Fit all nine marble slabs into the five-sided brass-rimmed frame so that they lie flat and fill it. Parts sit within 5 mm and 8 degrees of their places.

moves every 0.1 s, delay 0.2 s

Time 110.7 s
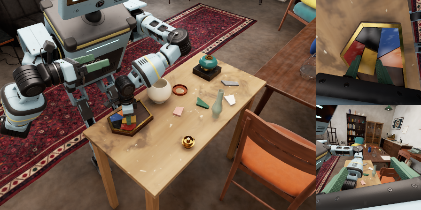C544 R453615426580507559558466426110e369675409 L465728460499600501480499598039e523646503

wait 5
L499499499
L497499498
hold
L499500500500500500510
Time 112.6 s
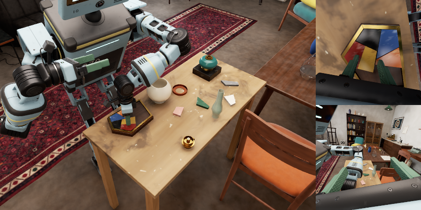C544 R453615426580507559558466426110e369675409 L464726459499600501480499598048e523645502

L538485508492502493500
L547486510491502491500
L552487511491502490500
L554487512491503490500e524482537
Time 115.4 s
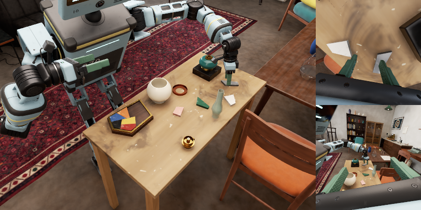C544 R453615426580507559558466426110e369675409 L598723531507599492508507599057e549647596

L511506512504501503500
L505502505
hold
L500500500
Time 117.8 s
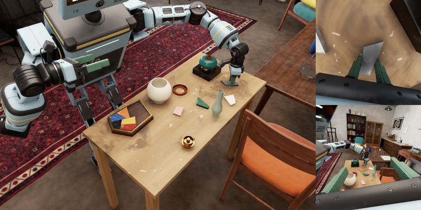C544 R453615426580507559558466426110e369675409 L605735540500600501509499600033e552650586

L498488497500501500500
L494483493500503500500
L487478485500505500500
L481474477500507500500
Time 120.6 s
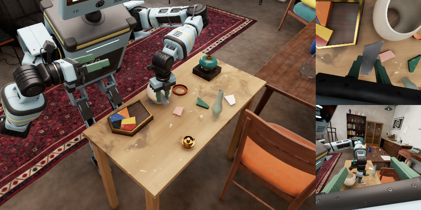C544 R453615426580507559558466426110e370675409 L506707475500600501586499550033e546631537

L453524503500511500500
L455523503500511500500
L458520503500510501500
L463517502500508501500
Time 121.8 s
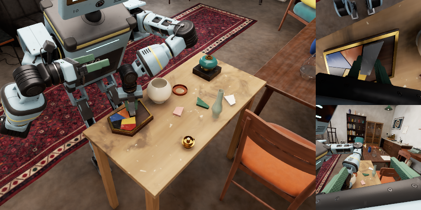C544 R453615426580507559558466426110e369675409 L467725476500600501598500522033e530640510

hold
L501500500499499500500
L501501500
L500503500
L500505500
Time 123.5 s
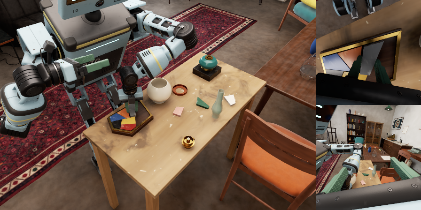C544 R453615426580507559558466426110e369675409 L468728477500600500598500522033e530641510

hold
L498500500
L496499500
hold
L499500499500500500510
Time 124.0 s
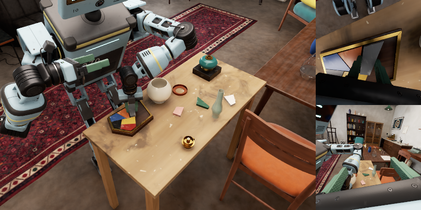C544 R453615426580507559558466426110e369675409 L467728477500600500598500522033e530642510

L500500500500500500509
L500500500
hold
hold
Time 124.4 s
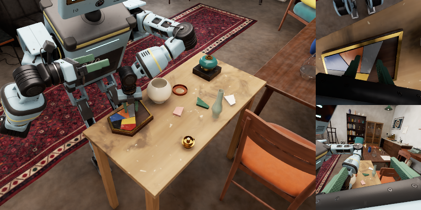C544 R453615426580507559558466426110e369675409 L467728476500600500598500522042e530642509

hold
L500497500
L501494500
L505490499498499499500
L512486497495498497525
L523482493490497495500
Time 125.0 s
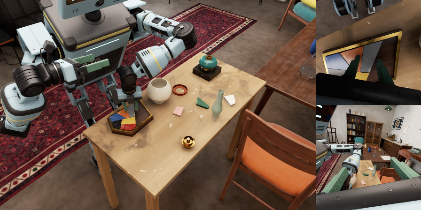C544 R453615426580507559558466426110e369675409 L467726476500600500598500522042e530641509

L533480491486496494500
L542480489484495493500
L548481489483495492500
L550486492484495494500
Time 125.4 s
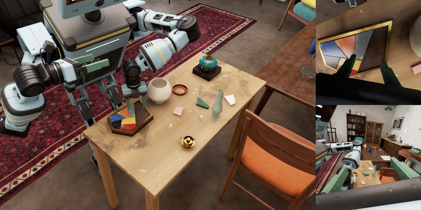C544 R453615426580507559558466426110e369675409 L476719474506599486596497526067e535635516

L551490496487495496500e521495542
L551494500491495498500
L550497504494494499500
L550498508497494501500
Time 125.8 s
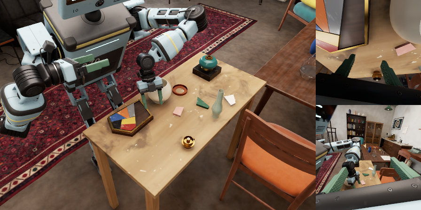C544 R453615426580507559558466426110e369675409 L495713470516593466594496534067e544631533

L549500511499495502500
L549501514501495503500e508503542
L547503517503495503500e506502540
L544507520506495505500e503505531
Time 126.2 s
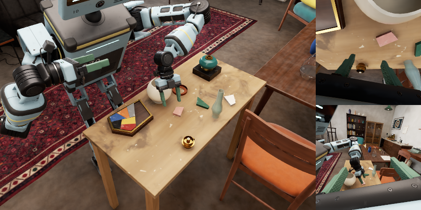C544 R453615426580507559558466426110e370675409 L517712473519590461591498542067e551633553

L541513524509494507500
L538519526513494508500e503513519
L534524529517495509500e502514508
L529523527517495509500
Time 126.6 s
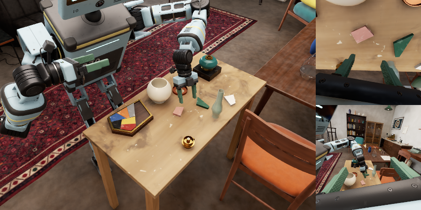C544 R453615426580507559558466426110e369675409 L539715483515594470587502549067e553635568

L525520524515496508500
L518513517511497506500
L510508510507498503500
L504504504503499501500
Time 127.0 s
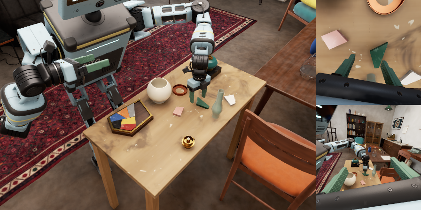C544 R453615426580507559558466426110e369675409 L552725495503600494583501556067e553641569

L501501501
L500499500500500500500
L500499500
L500501500
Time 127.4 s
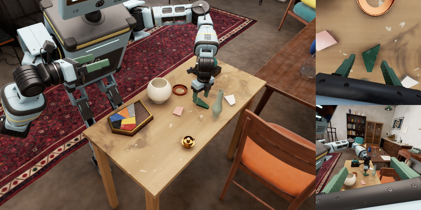C544 R453615426580507559558466426110e369675409 L555727498500600501582500558067e554642568

L501507500
L501514500
L501516500
L501514501
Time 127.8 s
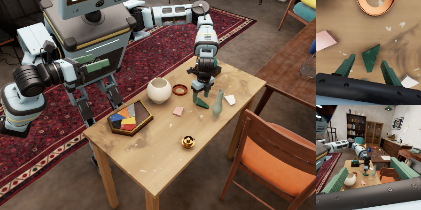C544 R453615426580507559558466426110e369675409 L555728498500600501582500558067e554642568

L500509501500500499500
L500505500
L500502500
hold
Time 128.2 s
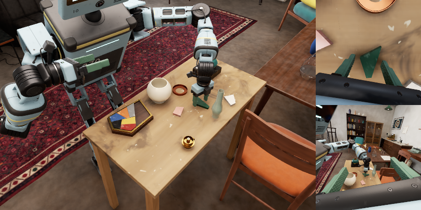C544 R453615426580507559558466426110e369675409 L556734498500600501582500558067e554645567

L500500500500500500460
L500500500500500500460
L500500500500500500460
L500500500500500500460
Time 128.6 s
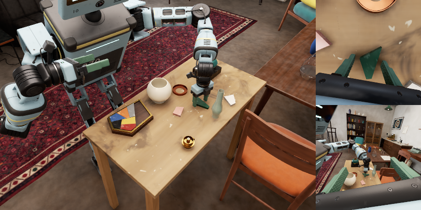C544 R453615426580507559558466426110e369675409 L556734498500600501582499558065e554645567

L500500500500500500490
L500500500500500500490
L500500500500500500490
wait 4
L500497500
L499494499
L497488496500496500500
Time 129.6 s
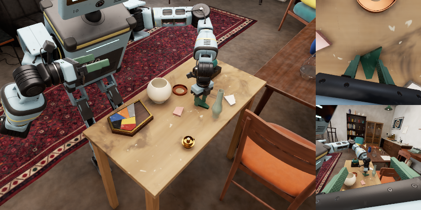C544 R453615426580507559558466426110e369675409 L556734498500600501582499558043e554645567

L493484492500490500500e499489493
L485480484500481500500e499487486
L479479476500472500500
L472480470500463501500
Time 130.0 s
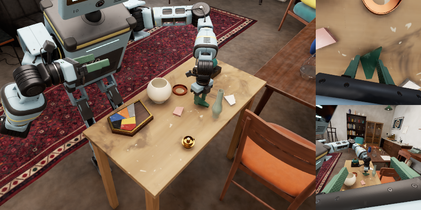C544 R453615426580507559558466426110e369675409 L554730496500600501577499563043e554642566

L468481466500458501500
L463486467500456500500e492488464
L460490469500456500500e490488464
L458495473500456500500e488490464
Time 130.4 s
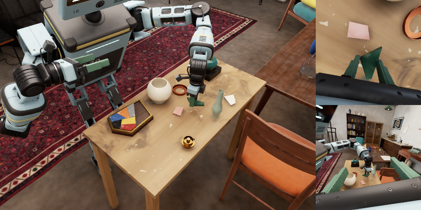C544 R453615426580507559558466426110e370675409 L543721484499600501536499593043e552638554

L457499476500457500500e487494465
L455500478500457500500e485495465
L454500481500458500500e484493468
L453501486500458500500e483493470
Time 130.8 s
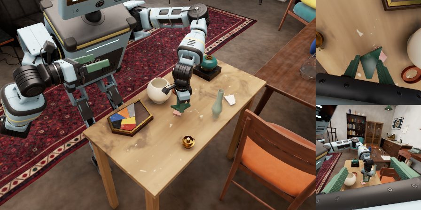C544 R453615426580507559558466426110e369675409 L525718471500600501471499596043e547634538

L452502488499457500500e481494470
L452506492500457500500e480495471
L452508496500458500500e478496471
L455510499500460500500e477496473
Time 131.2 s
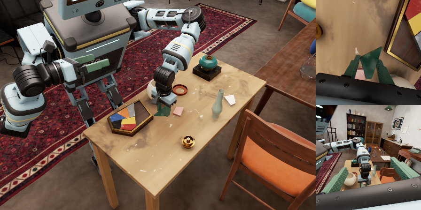C544 R453615426580507559558466426110e369675409 L507719465500600501425500566043e539631524

L459511500500463500500
L468507501500472500500
L479504501500481501500
L490502500500490501500
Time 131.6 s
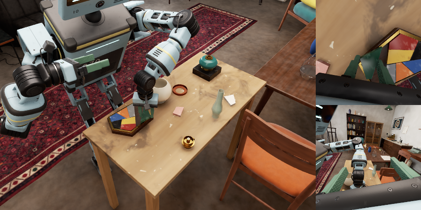C544 R453615426580507559558466426110e370675409 L484723463500600500400500504043e529629512

L497501500500496500500
L499500500
hold
hold
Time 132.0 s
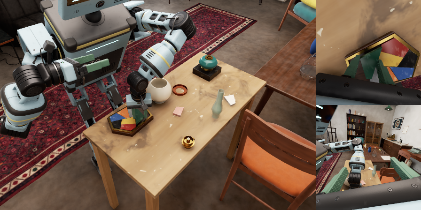C544 R453615426580507559558466426110e370675409 L478724463500600500401500486043e526630509

L501500500
L501501500
L501503500
L500504500
L500505500
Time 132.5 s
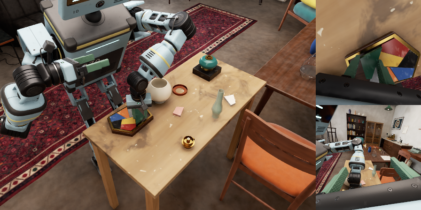C544 R453615426580507559558466426110e370675409 L479724463500600500401500486043e526630509

L500505500
L500504500
L500502500
L500502500
